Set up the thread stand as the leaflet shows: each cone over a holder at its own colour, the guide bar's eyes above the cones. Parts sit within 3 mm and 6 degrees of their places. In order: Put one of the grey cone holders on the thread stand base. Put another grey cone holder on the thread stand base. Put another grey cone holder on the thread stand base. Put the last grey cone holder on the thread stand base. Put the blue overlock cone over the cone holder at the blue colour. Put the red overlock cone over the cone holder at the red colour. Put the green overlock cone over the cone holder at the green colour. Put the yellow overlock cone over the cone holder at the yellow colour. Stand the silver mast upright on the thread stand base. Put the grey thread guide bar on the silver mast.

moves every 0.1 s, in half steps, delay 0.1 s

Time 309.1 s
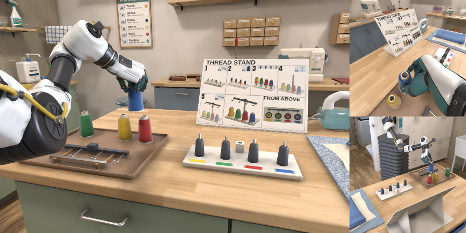C517 R466536433496580559600500507021t515521624i515570625m507545563r490542557l479541552e438532331

R601500447500528500500
R604500446500528500500
R603498448501526498500
R603498448500526497500
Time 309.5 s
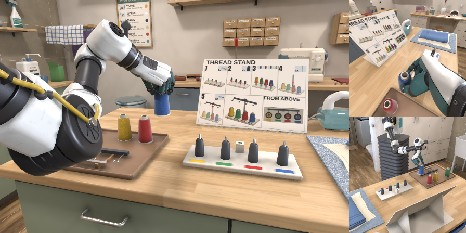C517 R488536423508581559599500487021t515521624i515570625m507545562r490542556l478542551e454533326

R603498448498526499500
R604498446500528500500
R602500445500528500500
R604500446500528500500
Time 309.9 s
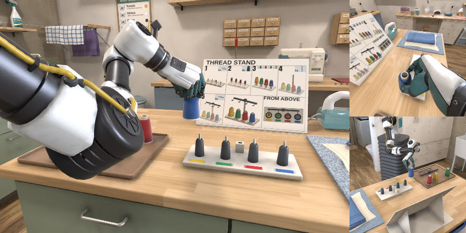C517 R510537412519580557595500469021t515521624i515570625m507545562r490542556l478542551e469531320

R602498449500526500500
R600498448500526500500
R600498448498526499500
R603498448498528499500
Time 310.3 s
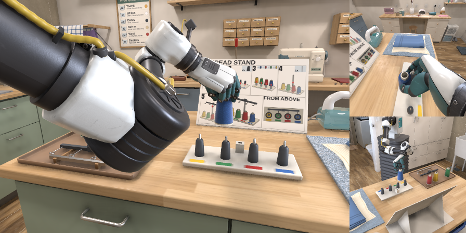C517 R532538402529580552588500452021t515521624i515570625m507545562r490542556l478542551e484524313

R603498448500528500500
R603498448500528500500
R596500450500524500500
R584502457501522498500
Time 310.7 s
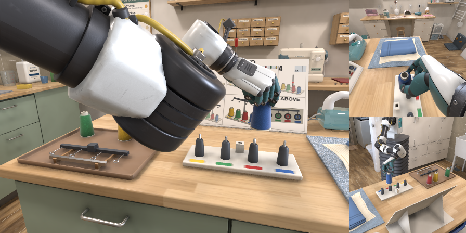C517 R554539392538581545577500436021t515521624i515570625m507545562r490542556l478542551e492516310

R559508468500516497500
R529516484498508499500
R507518493
R498508496500502500500
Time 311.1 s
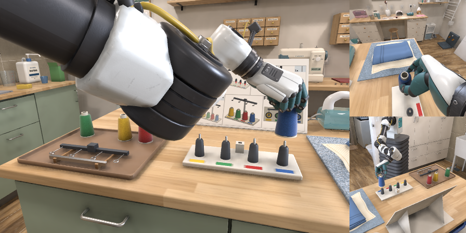C517 R565542387542581541570500429021t515521624i515570625m507545562r490542556l478542551e494513311

hold
hold
hold
R498502496501500498500
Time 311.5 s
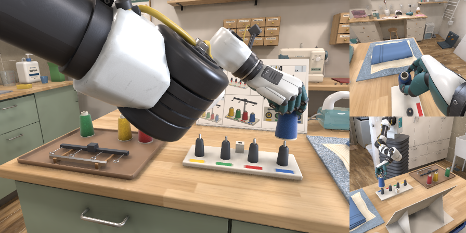C517 R565543386542581541570500429021t515521624i515570625m507545562r490542556l478542551e493514311

R498508496
R496516495
R496520495
R497532498
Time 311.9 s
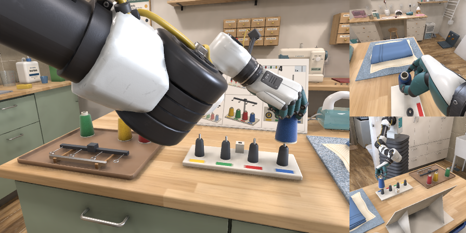C517 R565546386543580541570500428021t515521624i515570625m507545562r490542556l478542551e493515311

R497546498
R497556498
R497554498
R497542498
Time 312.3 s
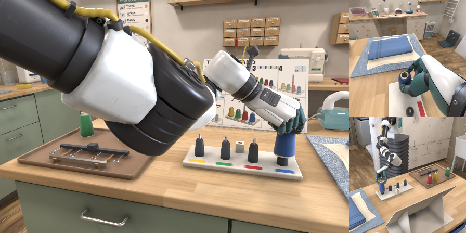C517 R565556386543580541570500429021t515521624i515570625m507545562r490542556l478542551e490518312

R497528498
R497512498
hold
hold
